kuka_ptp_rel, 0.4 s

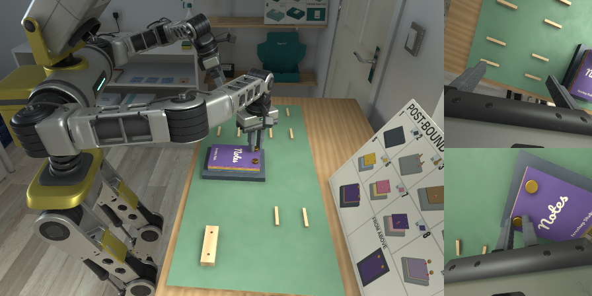R joints 95 7 -99 63 -81 85 122, 527 -18 62, -1 0 -100, -92 -39 1, 16. L joints 87 55 -70 119 -101 97 60, 443 214 157, 34 0 -94, -2 -100 0, 110. Torso joints 408. Base. Camera 394 -793 615, 3 81 -58, 100 -5 -2

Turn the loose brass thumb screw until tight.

R: PTP_REL {A1 0.63, A2 -0.51, A3 -1.23, A4 -0.56, A5 1.34, A6 -0.25, A7 38.40}
R: GRIP(31.5)
